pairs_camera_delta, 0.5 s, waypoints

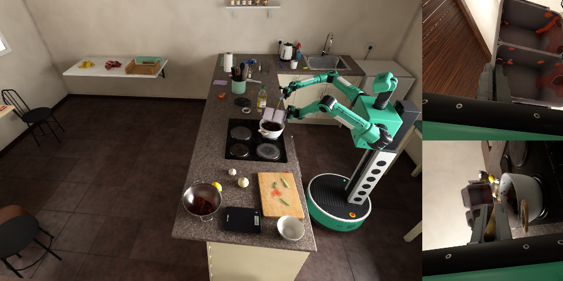R 619 -378 2070, -70 62 -36, 11 59 80, 8. L 571 -245 1863, -90 -10 -42, -21 95 22, 2. Base. Camera 1305, -3 -76 -65

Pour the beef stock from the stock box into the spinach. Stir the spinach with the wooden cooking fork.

R: position x=+0 y=+0 z=-1 rotation rx=-0.1 ry=+0.0 rz=+0.0 grip=-8 | L: position x=+1 y=+0 z=+0 rotation rx=+0.0 ry=+0.1 rz=+0.1 grip=-2 | base forward=+0 left=+1 turn_left=+0.0
